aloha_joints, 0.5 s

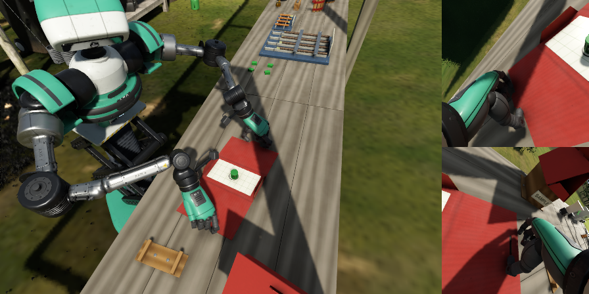R joints 84 42 -79 98 40 -89 78, 601 -191 825, -5 -8 -100, 91 -42 -1, 37, tips 15 12 111, 14 84 113, 6 43 74, -9 40 66, -21 39 59. L joints 81 48 -74 101 46 -74 55, 599 179 823, -5 6 -100, -100 -3 4, 35, tips 15 -12 111, 15 -82 112, 6 -44 74, -10 -40 66, -21 -39 60. Torso joints 179. Base. Camera 840 -454 1537, -36 57 -74, 86 51 -3
[1.406, 0.831, -1.298, 1.764, 0.804, -1.294, 0.965, 0.37, 0.015, -0.012, 0.111, 0.015, -0.082, 0.112, 0.006, -0.044, 0.074, -0.010, -0.040, 0.066, -0.021, -0.039, 0.060, 1.466, 0.738, -1.373, 1.716, 0.700, -1.545, 1.360, 0.38, 0.015, 0.012, 0.111, 0.014, 0.084, 0.113, 0.006, 0.043, 0.074, -0.009, 0.040, 0.066, -0.021, 0.039, 0.059, 0.179, 0.000, 0.000, 0.000]

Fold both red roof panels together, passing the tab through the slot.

[1.432, 0.831, -1.269, 1.779, 0.852, -1.324, 0.940, 0.37, 0.015, -0.012, 0.111, 0.016, -0.081, 0.112, 0.006, -0.044, 0.075, -0.010, -0.041, 0.066, -0.021, -0.039, 0.060, 1.511, 0.766, -1.324, 1.744, 0.786, -1.532, 1.208, 0.36, 0.015, 0.012, 0.112, 0.016, 0.078, 0.111, 0.006, 0.043, 0.074, -0.009, 0.040, 0.066, -0.021, 0.040, 0.059, 0.179, 0.000, 0.000, 0.000]
